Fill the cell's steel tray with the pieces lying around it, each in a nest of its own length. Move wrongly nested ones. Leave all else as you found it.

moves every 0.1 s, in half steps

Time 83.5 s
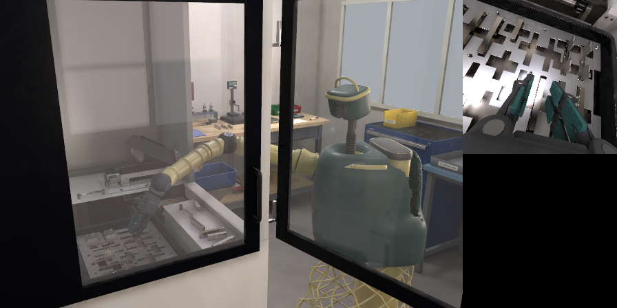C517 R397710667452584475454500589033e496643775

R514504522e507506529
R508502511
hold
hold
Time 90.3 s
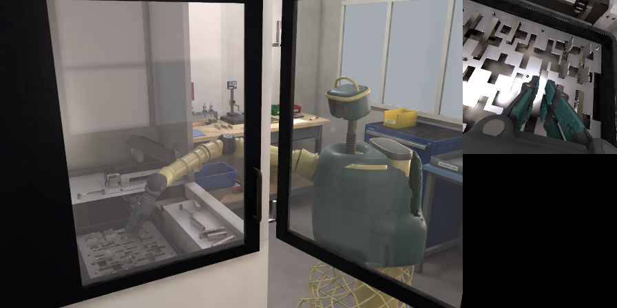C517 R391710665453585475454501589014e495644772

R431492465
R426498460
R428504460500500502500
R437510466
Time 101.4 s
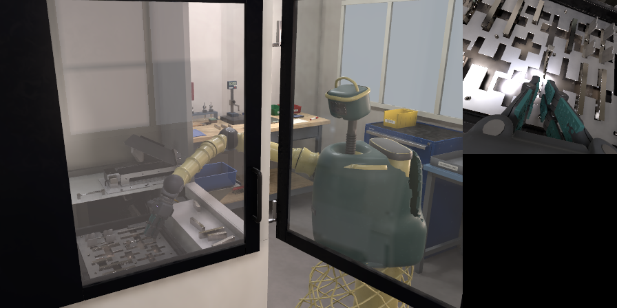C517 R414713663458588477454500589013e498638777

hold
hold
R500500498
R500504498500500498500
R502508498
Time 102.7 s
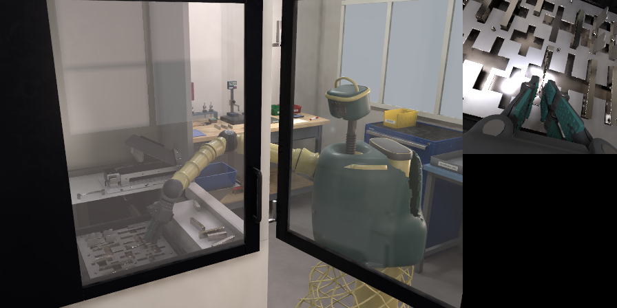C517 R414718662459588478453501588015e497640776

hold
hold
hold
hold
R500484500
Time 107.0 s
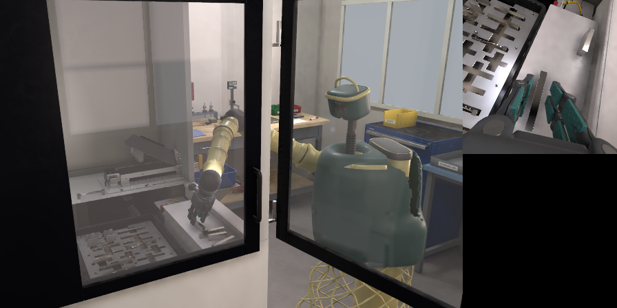C517 R464691655473586543584500554033e506607743

R500520500
hold
R500502500
R500498500498500500467
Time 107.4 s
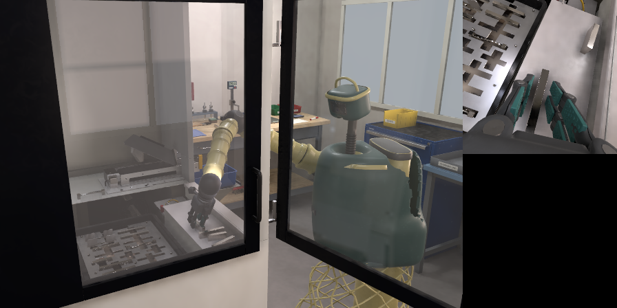C517 R464695656473586543584500554033e505608743

hold
R500500500500500500500
hold
hold
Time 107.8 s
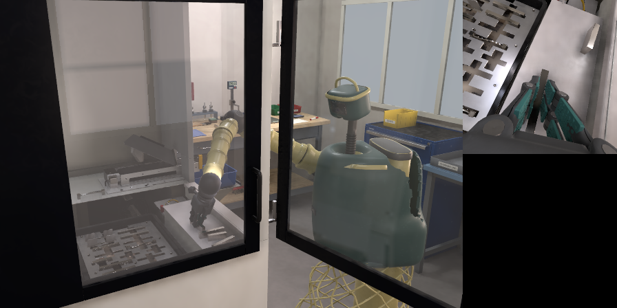C517 R464695656473587542584500554014e505608743

hold
R500498500
R500486500
R498472500500498500500
R487464498500494500500
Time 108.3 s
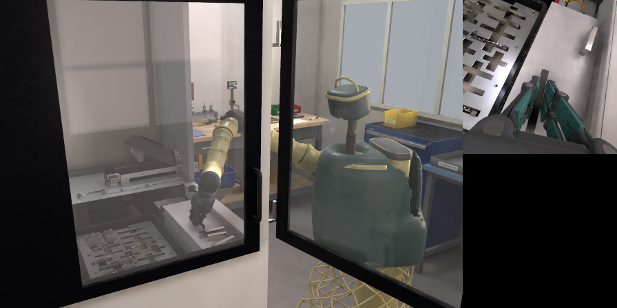C517 R463692656472586542584500554014e506607743

R471470495500486500500
R450486491500478500500
R433502487500470500500e489522504
R425512487500466502500
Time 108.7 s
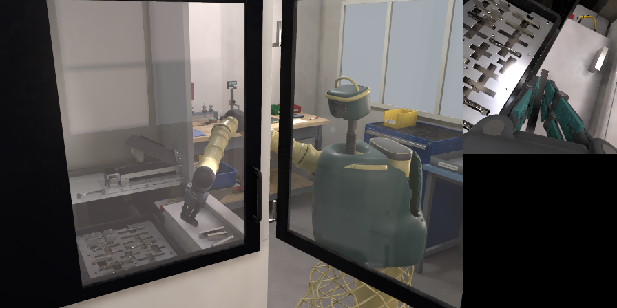C517 R455688654468587538577500564014e505608744

R423514487500464502500
R424514485500462502500
R422514485498462502500
R423516487498464502500
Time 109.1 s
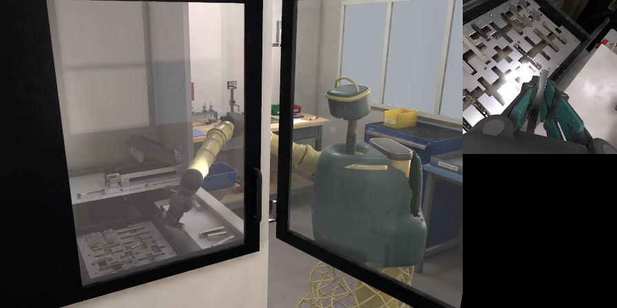C517 R436692651458586527554500584014e502614744

R423518487500464502500
R424518485500464502500
R424520485498462502500
R425520487498462502500
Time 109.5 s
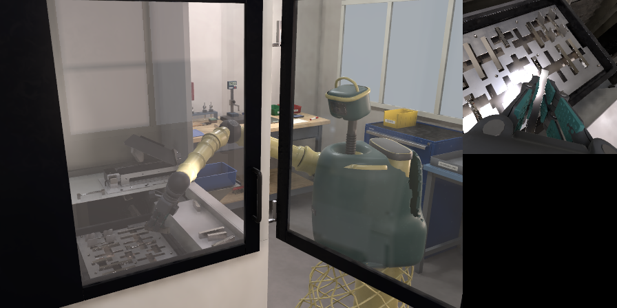C517 R420696648452587515530500595014e499621745

R425520487498464500500
R425520487500464500500
R425522487500464502500
R424520485498464502500
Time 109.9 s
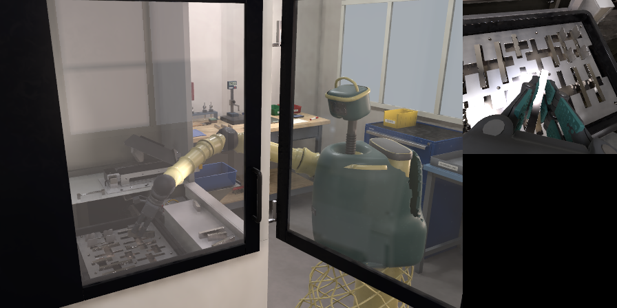C517 R403701646451587502504500600014e496631744

R424520485498462502500
R427522487498462502500
R429522486498464502500
R433522487498468502500
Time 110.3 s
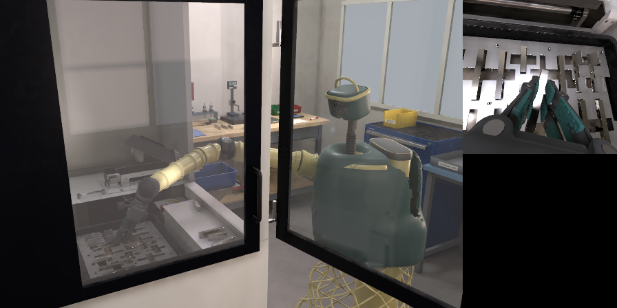C517 R389706643452587490480500598014e493642740

R439524488500472502500
R447524489500476502500
R458520491498480502500
R470518493498484502500
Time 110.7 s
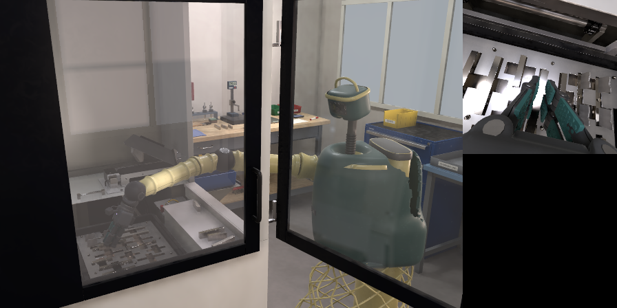C517 R375712641455587479459501591014e491653732

R479514496500488502500
R487512496
R495508497500498502500
R500502500
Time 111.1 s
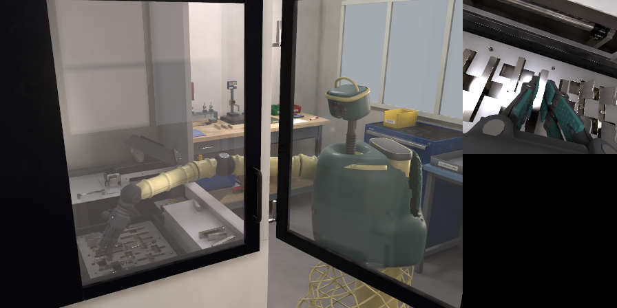C517 R372715640456587477454500589014e491657728

hold
R500498500
hold
hold
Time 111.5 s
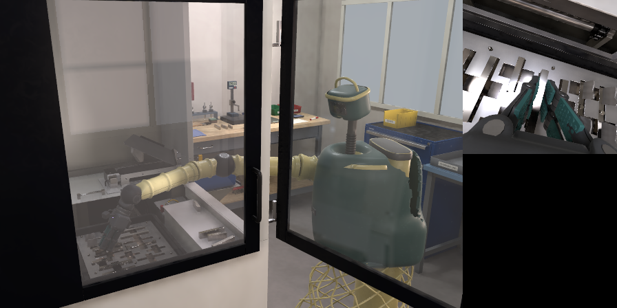C517 R372715640455586477454500589014e491657728

R500502500500500498500
R500506500
R500510500
R500510500
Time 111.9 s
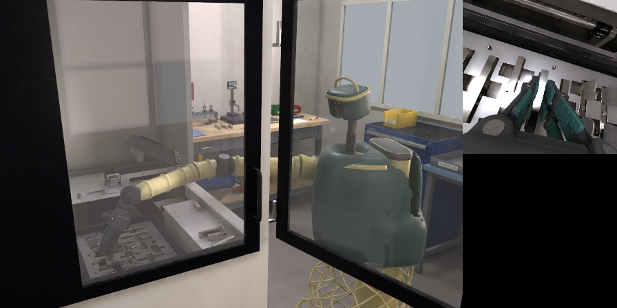C517 R372716640456587477454501589014e491658728

R502510500
R502510500
R502510500
R500510500
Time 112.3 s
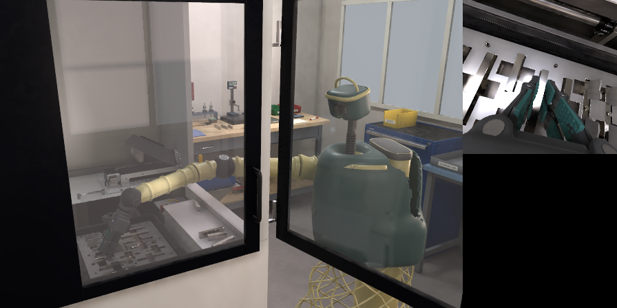C517 R372719640456587477454501589014e491660728

R500510500
R500508500500498500513
hold
hold
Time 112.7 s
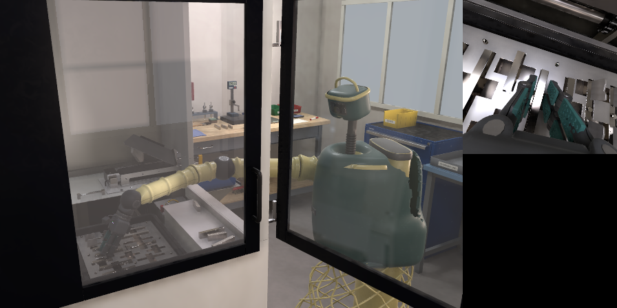C517 R371721640456587476453501588027e491661728

hold
hold
hold
R502484502500502500500
R505468503
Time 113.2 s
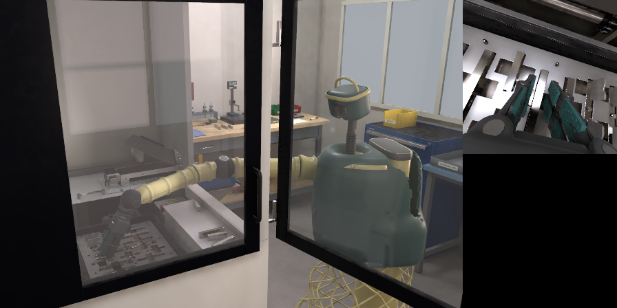C517 R372720640456587476454501589027e491660728

R514454510500508500500
R528454519500516498500
R544456531500524498500
R558464541500530498500
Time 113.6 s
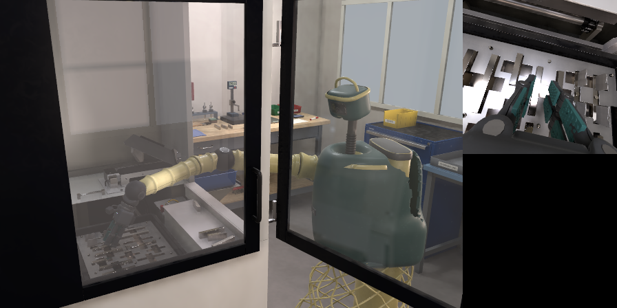C517 R376711643454587480461501592027e491650737

R565466545500536498500
R565468547500536498500
R565468545500536498500
R565468547499538496500
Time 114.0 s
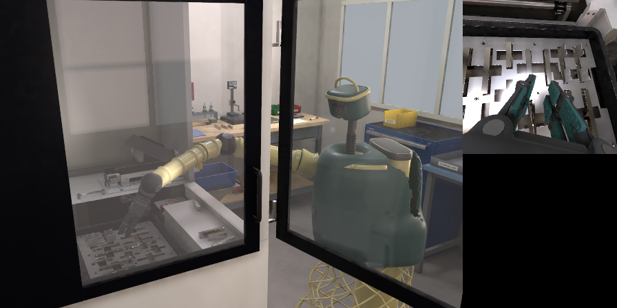C517 R391703654450587493490502599027e494636751

R567468547501538496500e517452540
R567468547501538496500
R565470547499538496500
R565470547499538496500
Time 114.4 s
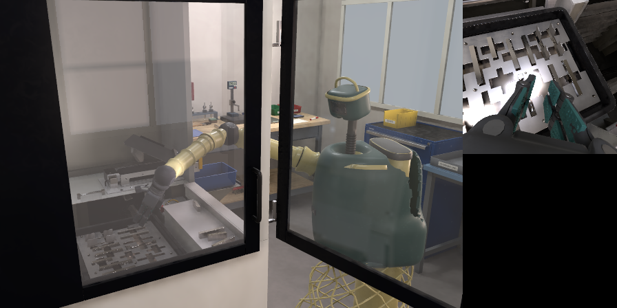C517 R406696665452587507518502598027e499625760

R567474547502538498500
R569478547502538498500
R570482549501538496500
R570484551501538496500
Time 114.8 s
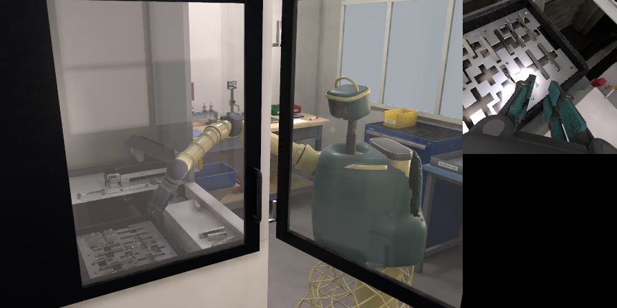C517 R420691675456588520544502590027e503617767

R570488551499538496500
R571490548499538496500
R572490550501538496500
R572490550502538498500e518482531
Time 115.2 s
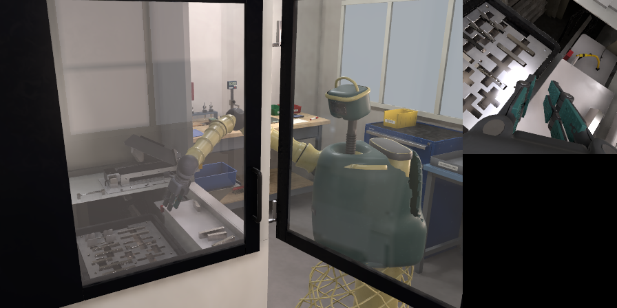C517 R436688686464588530567502574027e508611774

R570490549502536498500
R567492547501536496500
R562492542499534496500
R557492537499530496500
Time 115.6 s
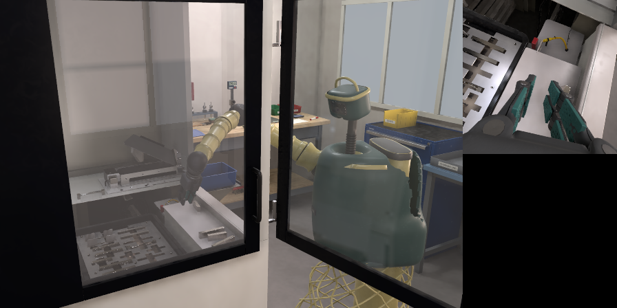C517 R450686697473588538584502554027e512607782

R548494532502526498500
R537494526502520498500
R527496517500516498500
R518498511500510498500
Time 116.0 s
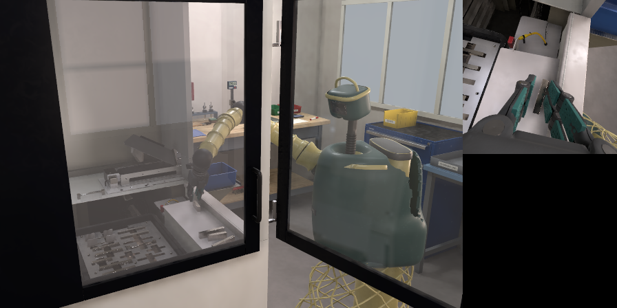C517 R459685702480589542591501540027e515604786

R509500506502506498500
hold
hold
hold
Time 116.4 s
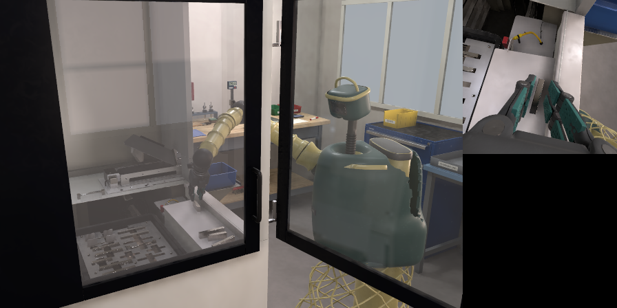C517 R460685703482588543593500538027e515604786

R500514502
R499530506
R497540507e489524508
R499538504
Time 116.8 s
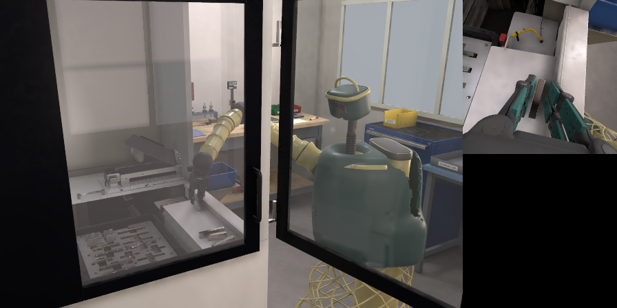C517 R460690704482588543592500538027e514607787

R500528502
R500516500
R502508500
hold
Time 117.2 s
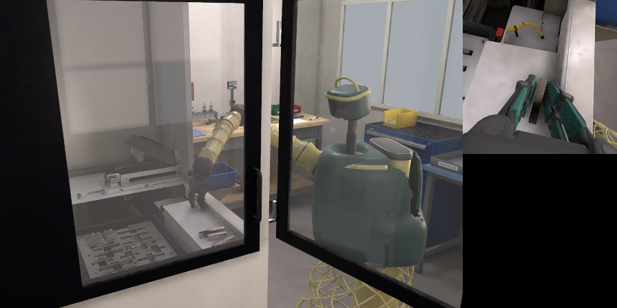C517 R460694705482588543593500538026e513609787

R500504500500500500474
hold
hold
hold
R502498500
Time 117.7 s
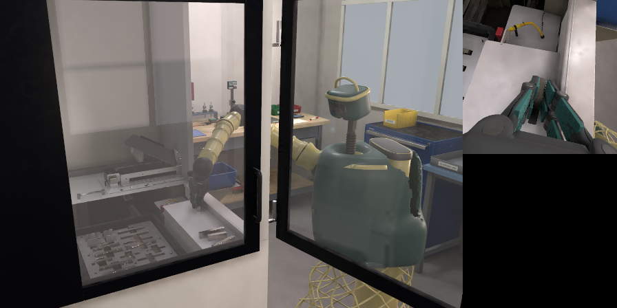C517 R459695705482588543592500538014e513609786

R502484500
R498470498498498500500
R492462491500492500500
R485464482500486500500
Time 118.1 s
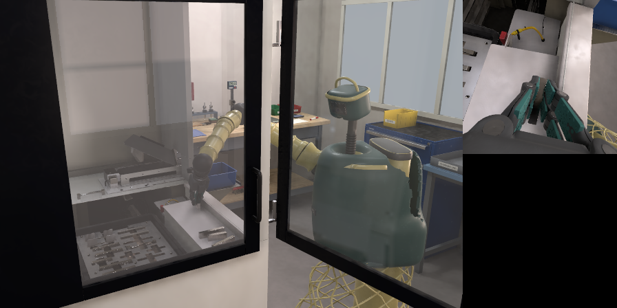C517 R459690704481589542591500540014e514607787

R472476468500478500500
R464490460500470500500
R460498456500464500500
R458498457500462502500
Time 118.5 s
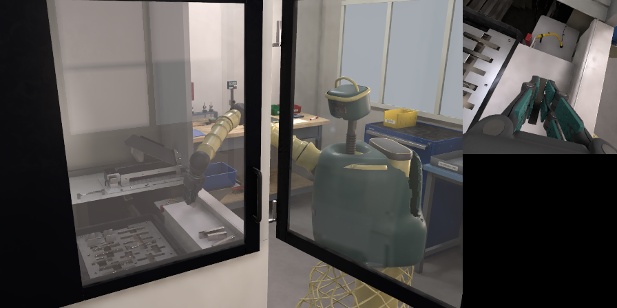C517 R451687696473589538581500559014e512607782

R460498456500462502500
R459498454500464502500e485516484
R459500454498464502500
R457500455498462500500
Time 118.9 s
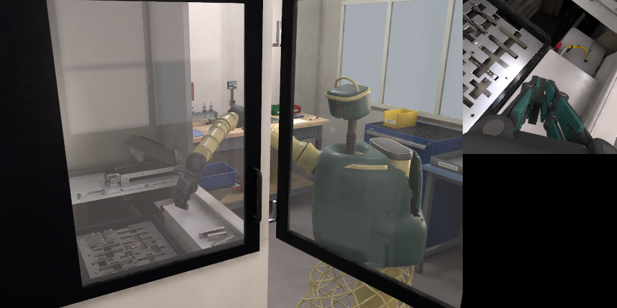C517 R442687687464589529562500578014e509610778

R457500455500462500500
R459498454500464502500
R461500454498462502500
R462504456498462500500
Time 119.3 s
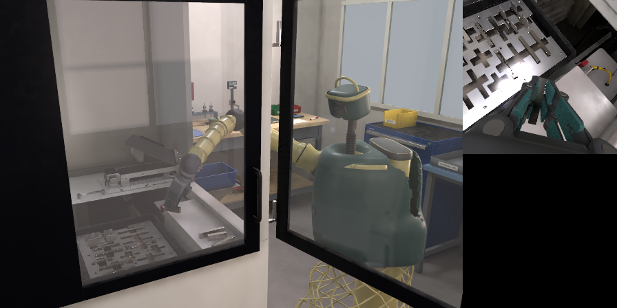C517 R433687677457589518538500592014e507613774

R466512457500464500500
R470520457500464502500
R474526456498462502500
R481532459498462500500
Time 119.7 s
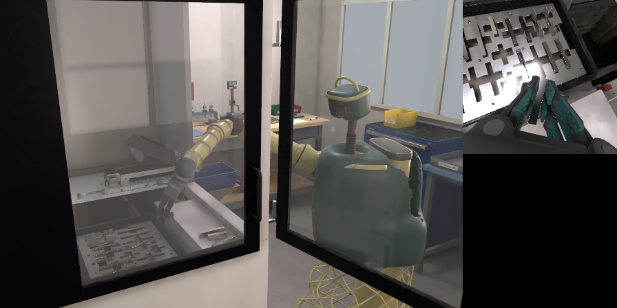C517 R426691668454589506512500599014e503618771

R481538461498462500500
R483542460500462500500
R485542460500464502500
R485542462498464502500
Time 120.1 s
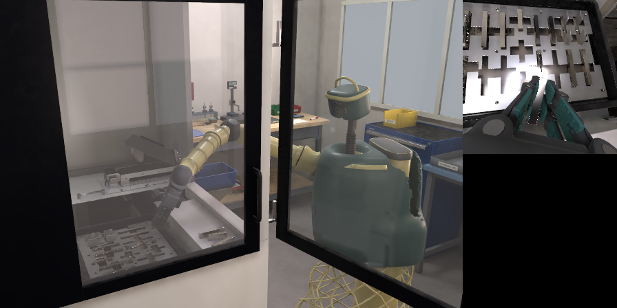C517 R422700659455589493485499599014e500626769

R486542464498466500500
R488542468498470500500
R491538471500474500500
R492534477500478500500
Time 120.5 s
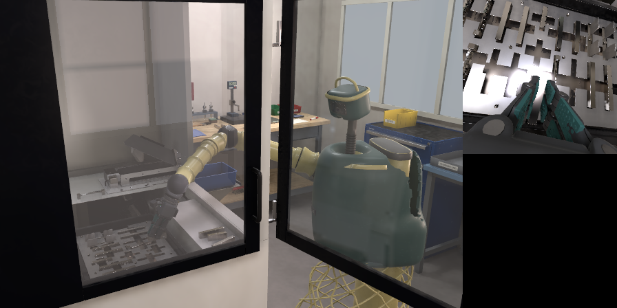C517 R419709652457589483463500593014e497633767

R495530483498484500500
R496524489498488500500e492528499
R497516494
R499512496500498500500
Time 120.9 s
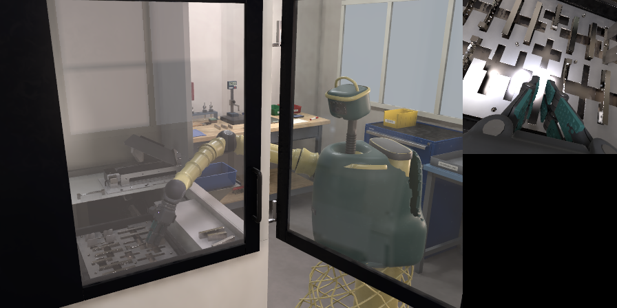C517 R418714650459589478454501589014e495639767

hold
hold
hold
hold
R500500500
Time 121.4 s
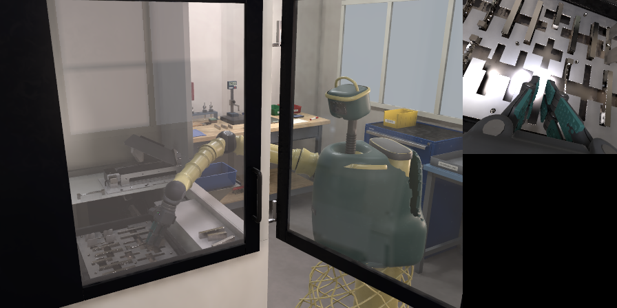C517 R418715649459589478454501589014e495639766

R502504500
R502506500
R502508498
R502510498
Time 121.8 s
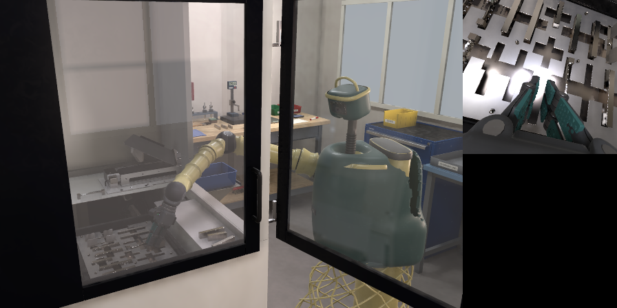C517 R418716649459589478454501589014e495640766

R502512500
R500510500
R500510500
R500510500
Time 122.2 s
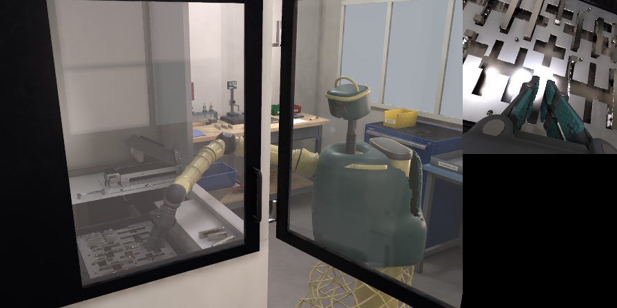C517 R418719649459589478454501589014e495641766

R502512500502500500513
hold
R500502500
hold
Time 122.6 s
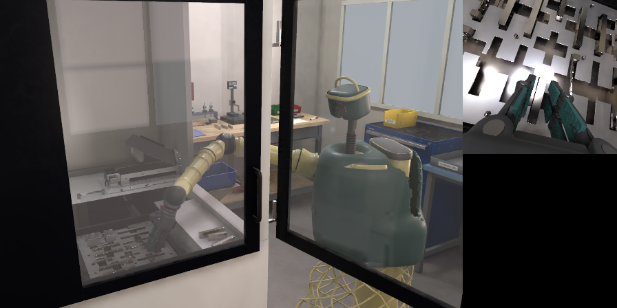C517 R419721649459589479454500589027e495641765

hold
hold
R502482500
R502464500
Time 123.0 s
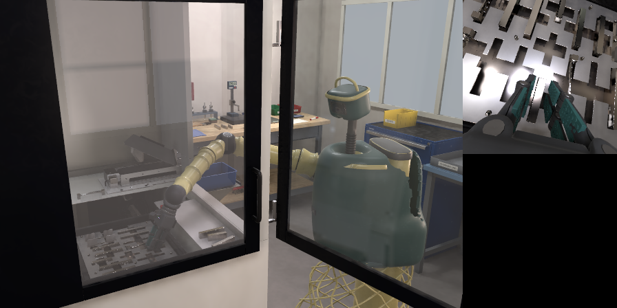C517 R418718649459589479454500589027e495641766

R508450497500498500500
R519444491500496500506
R541442481500496500500
R564444470500494500500
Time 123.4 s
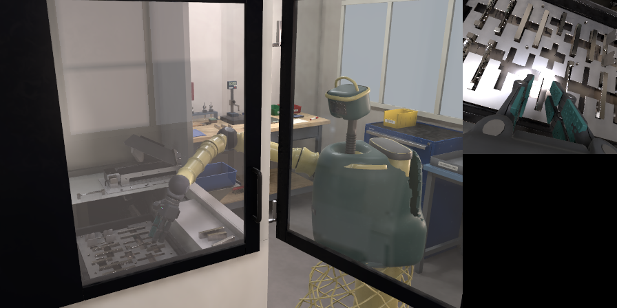C517 R423708647460589478452500588033e497634766

R579448462500490500500
R584450461500490500500
R586454460500490500500
R588454458498488500500e509472494
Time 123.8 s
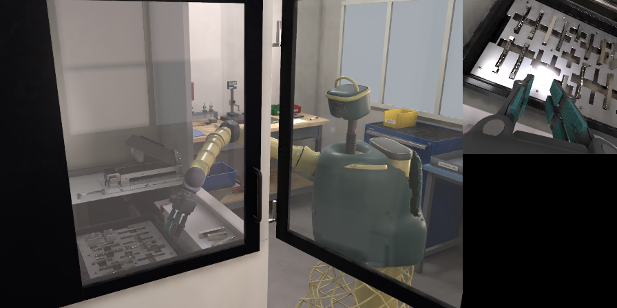C517 R443696638461588474445500584033e499626766

R590456456498488500500e508474490
R590464458500490498500e509472484
R592468457500490498500e509472480
R596474455500488500500e508472476
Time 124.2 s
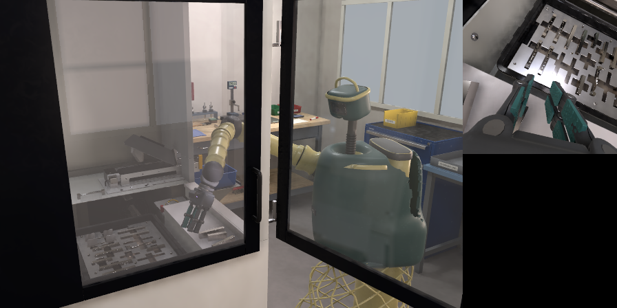C517 R463688628463588471439500579033e501619763

R596480455500488500500e507474472
R592482457500490500500e507476470
R584486461500492500500
R577486464500492500500
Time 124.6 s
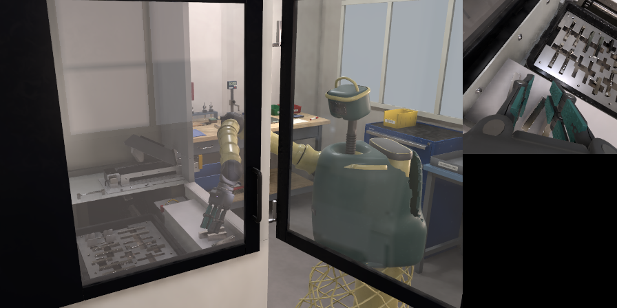C517 R480684620464588468434500575033e503613757

R564490470500492498500
R551494477500494498500
R536496484500496500500
R524494488500496500500
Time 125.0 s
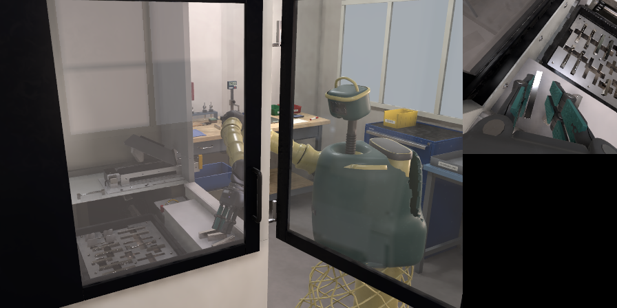C517 R492683615465588467430500572033e504610752

R513496494
hold
R500500500
hold
R500502498
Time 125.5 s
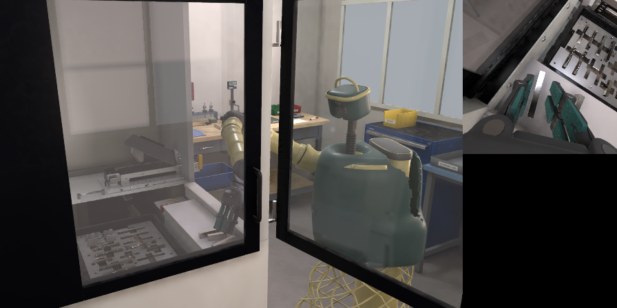C517 R493682614466588466430500571033e504610751

R495514495
R490528492
R490538492
R493538493
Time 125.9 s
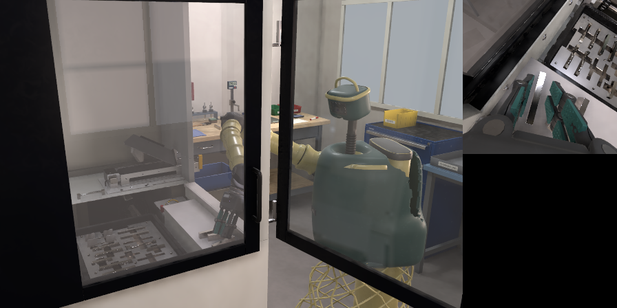C517 R492688613466588466430500571033e503612750

R495530497
R498518498
R502508500
R502502500
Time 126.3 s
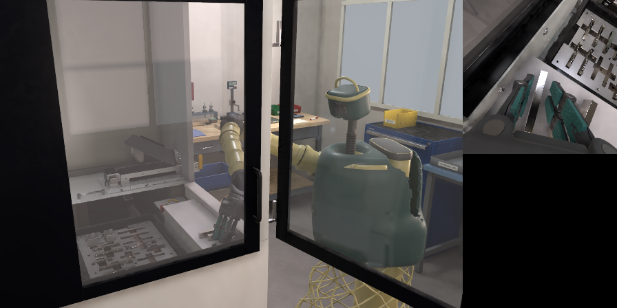C517 R491692612466588466430500571033e502614748

hold
R500500500500500500467
hold
hold
